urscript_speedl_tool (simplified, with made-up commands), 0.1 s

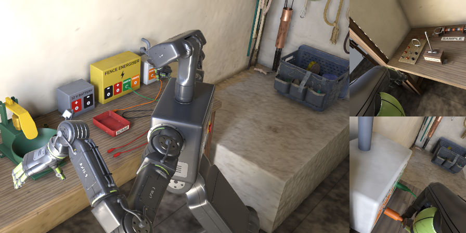R 0 1131 2099, -17 97 20, 67 -4 74, 0, tips 13 43 123, 17 49 125, 7 44 71, -10 40 63, -21 39 57. L -318 858 949, -1 98 17, 99 -1 13, 96, tips 15 12 123, 21 -106 124, 4 -106 125, -13 -107 122, -28 -104 102. Base. Camera 1181, 4 55 84, 100 -8 0

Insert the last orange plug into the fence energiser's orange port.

right: speedl(in_tool([0.026, -0.004, 0.002, 0.00, 0.00, 0.00]), a=5)
right: rq_move(255)
right: set_thumb([0.000, 0.000, 0.000])
right: set_index([-0.004, 0.005, 0.011])
right: set_middle([0.000, 0.000, 0.000])
right: set_ring([0.000, 0.000, 0.000])
right: set_little([-0.003, 0.005, -0.011])
left: speedl(in_tool([0.000, 0.000, 0.000, 0.00, 0.00, 0.00]), a=5)
left: rq_move(0)
left: set_thumb([0.000, 0.000, 0.000])
left: set_index([0.000, 0.000, 0.000])
left: set_middle([0.000, 0.000, 0.000])
left: set_ring([0.000, 0.000, 0.000])
left: set_little([0.000, 0.000, 0.000])
set_base([0.000, 0.000, 0.00])
